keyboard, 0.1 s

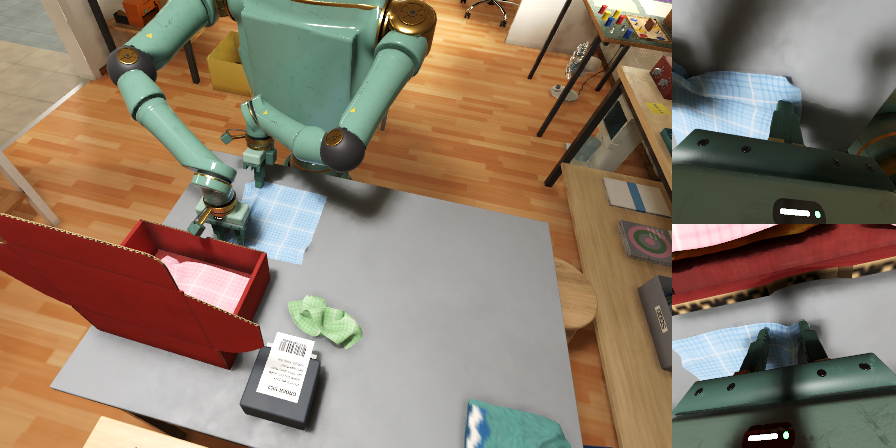R -215 759 540, 0 100 0, -97 0 23, 42. L -170 769 741, -6 98 -21, 23 22 95, 0. Base. Camera 784, 5 79 62, 100 -6 0

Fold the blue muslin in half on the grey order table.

R> r6 x2
